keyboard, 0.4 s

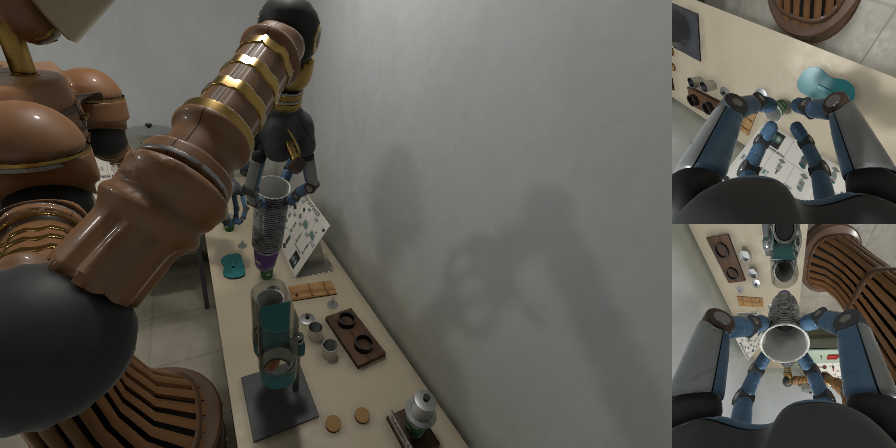R -99 256 568, -13 95 30, -91 -23 34, 65, tips 0 -42 179, 44 0 178, 0 43 179, -42 0 179. L -372 683 1141, 17 91 -38, -98 19 0, 36, tips 0 28 179, 27 0 179, 0 -28 179, -28 0 179. Base. Camera 948, 5 50 87, 100 -10 0

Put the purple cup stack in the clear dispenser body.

R> d17 f17 s47 k15 l6 x15 L> a15 f93 w20 i17 e15 j4 x1
